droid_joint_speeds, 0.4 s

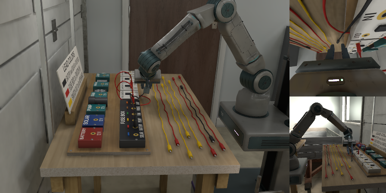R joints -14 32 2 98 -46 75 -50, 560 -22 833, -3 -72 -70, 100 -3 -1, 22. Torso joints 329. Base. Camera 672 1223 1266, -8 -93 -36, -100 7 3

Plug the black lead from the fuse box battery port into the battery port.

[0.13, 0.03, -0.07, 0.11, -0.08, -0.20, 0.00, 0.80, 0.000, 0.000, 0.000, 0.000]
